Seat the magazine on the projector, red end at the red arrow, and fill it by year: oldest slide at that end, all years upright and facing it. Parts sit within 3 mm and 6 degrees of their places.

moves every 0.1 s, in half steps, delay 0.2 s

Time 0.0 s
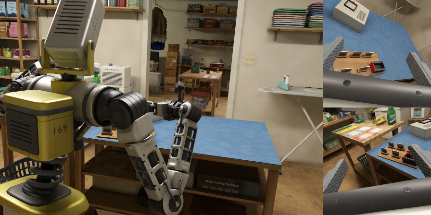C513 R494557516441507581581499559110e509614436 L417540584564529571576466445110e330573535

hold
B500500499
B500500495
B500500489
B500500483
B500500478
B500500473
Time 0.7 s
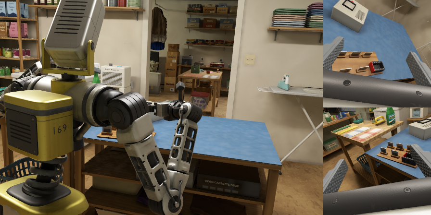C513 R496557514444507582582499557110e508614434 L421540585566529569575466443110e333573538

B500500468
R501500499 L503500500 B500500463
B500500458
B500500454
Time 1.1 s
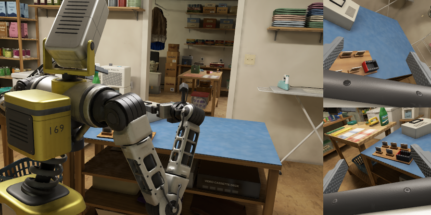C513 R501557507452507587587499549110e506614426 L434540584572529563569466436110e341573547

B500500449
B500500445
B500500441
B500500437
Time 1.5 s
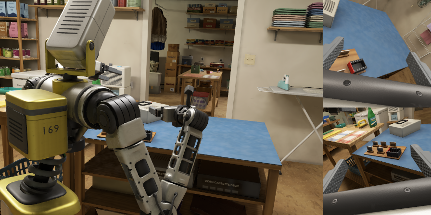C513 R508557496463507593593499537110e501614414 L451540582580529553560466428110e356573558

B500500433
B500500430
B500500427
L501500499 B500500424
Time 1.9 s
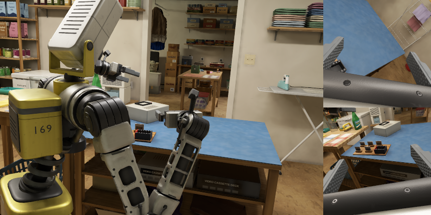C513 R515557479482507598598499518110e492614399 L476540574589529536545466418110e379573570

B500500421
B500500419
B500500418
B500500417
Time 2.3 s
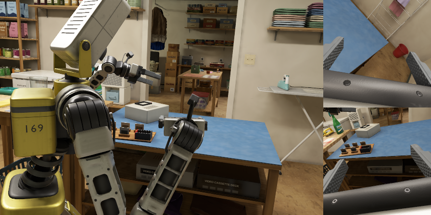C513 R519557458505507600600499495110e477614385 L503540559595529515525466409110e408573578

B500500415
B500500414
R499500499 B500500414
B500500414
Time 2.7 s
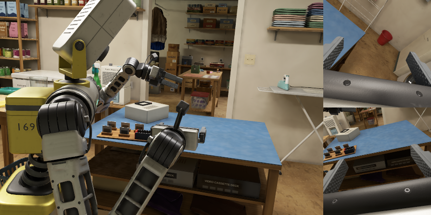C513 R517557434531507595595499469110e458614374 L527540536595529490501466406110e440573578

R500500500 B500500414
B500500415
B500500416
B500500417
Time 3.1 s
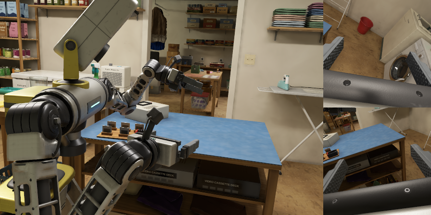C513 R509557411554507584584499446110e437614368 L545540507589529466476466409110e472573570

B500500418
B500500420
B500500423
B500500426
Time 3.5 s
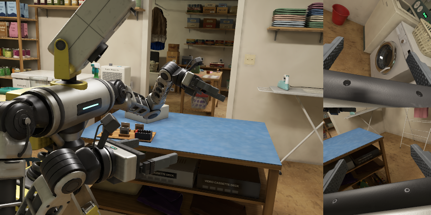C513 R494557389575507565566499425110e415614368 L556540471576529442452466419110e500573554

B500500428
B500500431
B500500435
B500500438
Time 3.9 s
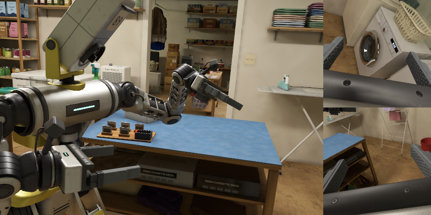C513 R480557377587507550550499413110e397614372 L557540445564529429437466430110e520573536

B500500442
B500500446
L500500503 B500500451
R501500501 B500500456
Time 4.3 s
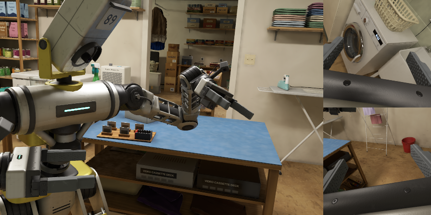C513 R464557367595507531531499405110e383614378 L552540419548529417424466444110e533573517

B500500460
B500500465
B500500470
B500500475
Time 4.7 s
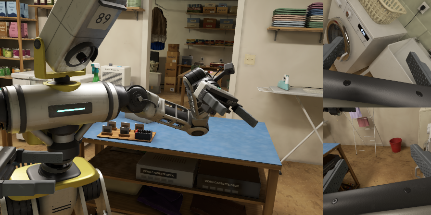C513 R454557364598507520520499402110e374614384 L548540405538529412419466453110e540573504

L501500501 B500500481
B500500486
R503500500 L501500501 B500500491
hold
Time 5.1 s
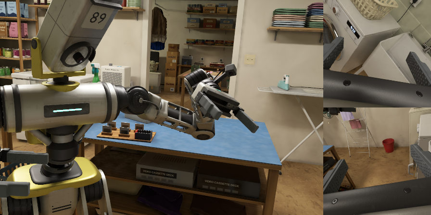C513 R448557362599507513514499401110e370614387 L544540397532529410416466459110e543573496

hold
hold
hold
hold
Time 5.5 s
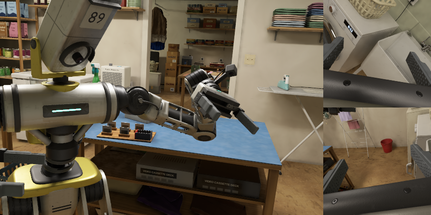C513 R447557361599507512513499401110e370614387 L544540396531529410415466460110e543573496

B497500500
B489500500
B477500501
B464500502
B454500502
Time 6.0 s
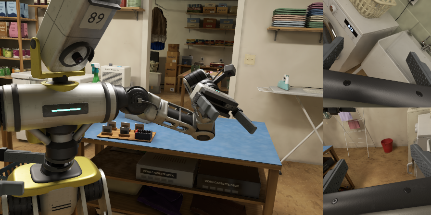C513 R445557365599507513513499401110e367614391 L542540399531529410415466460110e541573500

B446500502
B440500502
B436500503
B436500503
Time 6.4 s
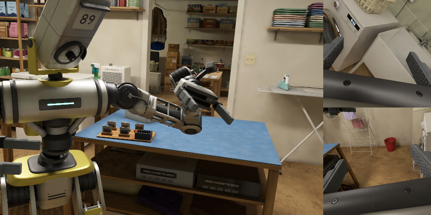C513 R434557385599507513513499401110e357614410 L531540420532529410415466459110e529573520

B438500503
B442500502
B448499502
B457499502
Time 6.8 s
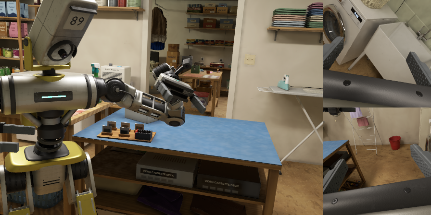C513 R421557409599507514514499401110e343614433 L517540445533529410416466458110e515573544

B467500502
B479500501
B491500501
B496500509
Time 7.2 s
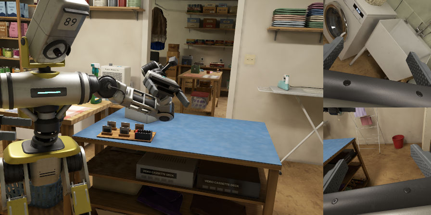C513 R413557422599507514515499401110e335614446 L509540458533529410416466458110e507573558

B493500526
L501500504 B487500544
R501498504 L500498506 B482499553
B482499553
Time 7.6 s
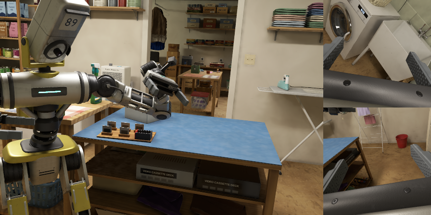C513 R418557426597507522522499402110e339614445 L511540469539529413419466452110e501573569

B485500543
B491500526
R500500497 B497500509
R497502497 L500500494 B500500501
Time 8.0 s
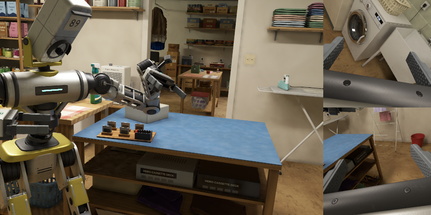C513 R425557437594507534534499406110e344614444 L512540492550529419426466442110e489574588

B500500501
R500500500 B499500504
L499500501 B498500506
R500500500 B498500507
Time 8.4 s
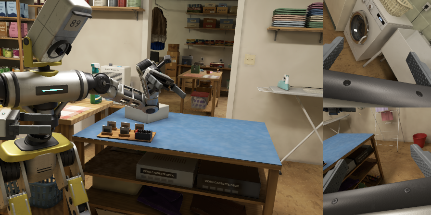C513 R425557437594507534535499406110e344614444 L512540492551529419426466442110e489573589

B497500509
B497500510
B496500512
B496500513
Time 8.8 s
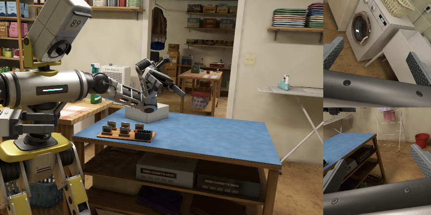C513 R427557439593507537537499407110e346614444 L512540496553529420428466440110e486573592

B495500513
B495500514
B495500515
B495500516
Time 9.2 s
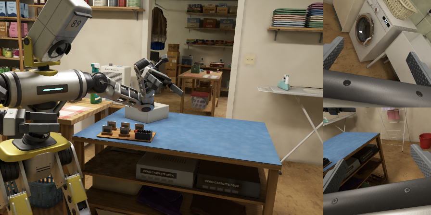C513 R429557442591507541541499409110e347614444 L511540502556529422430466437110e482573598

B495500517
B495500517
B494499517
B494499518
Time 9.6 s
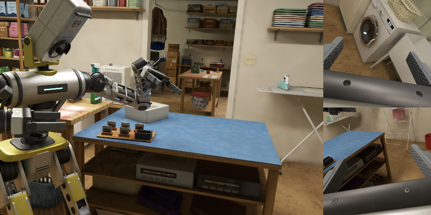C513 R431557446589507545545499411110e350614444 L511540511560529425434466433110e476573604

B494500518
B495500518
B495500517
B495500517
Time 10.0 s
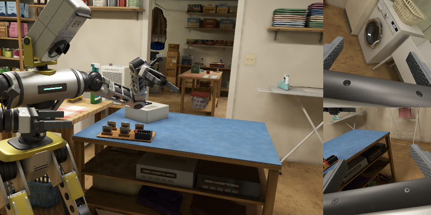C513 R433557450586507550550499413110e352614444 L509540519564529429437466430110e470573611

B494500516
B494500516
B495500515
B496500515
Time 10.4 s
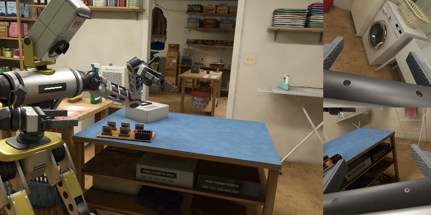C513 R435557454584507554554499416110e354614444 L507540527567529432441466427110e463573617

B496500514
B496500512
B496500511
B497500510
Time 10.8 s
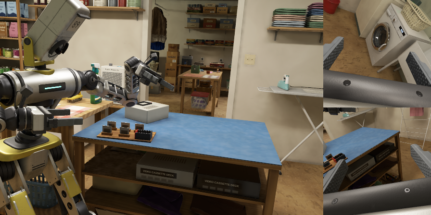C513 R436557458581507558558499418110e356614444 L506540534570529435444466425110e458573622

B497500509
B498500507
B498500506
B499500504
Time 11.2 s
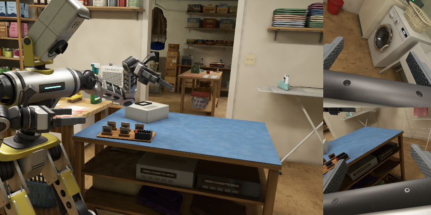C513 R437557460580507560560499420110e357614444 L504540538572529437446466423110e454573625

B499500503
hold
hold
hold
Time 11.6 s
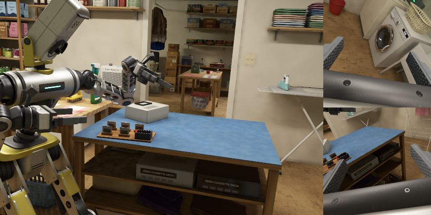C513 R437557461579507561561499421110e358614445 L504540539572529437447466423110e453573626

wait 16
B500500505
B500500514
B500500527
L500500503 B500500539
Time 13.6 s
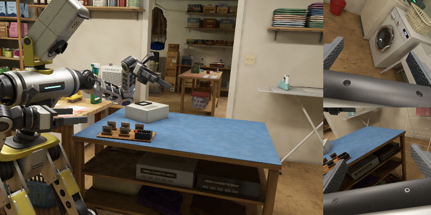C513 R439557462578507562562499422110e359614444 L504540542574529439448466422110e451573627

R501500501 B500500549
B500500558
B500500565
L499500501 B500500571
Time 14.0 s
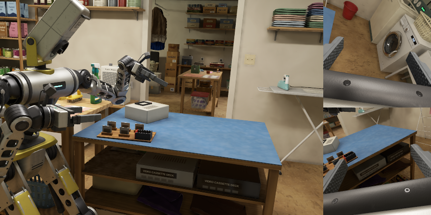C513 R448557472569507572573499431110e371614443 L501540560581529450460466415110e437574637

B500500575
B500500577
B500500577
R500500500 B500500575
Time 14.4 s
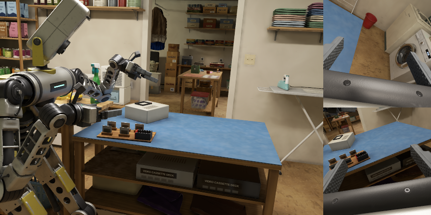C513 R458557491551507586586499449110e390614445 L490540588591529469480466408110e411574648

B500500571
B500500565
B500500557
B500500547
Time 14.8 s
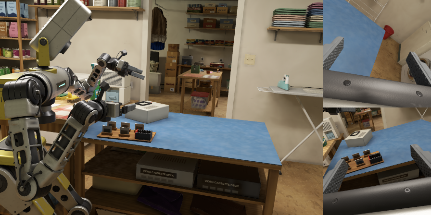C513 R464557510531507595595499469110e408614451 L475540612595529489500466406110e384574654

L501500499 B500500537
B500500526
B500500514
R500500497 L501500499
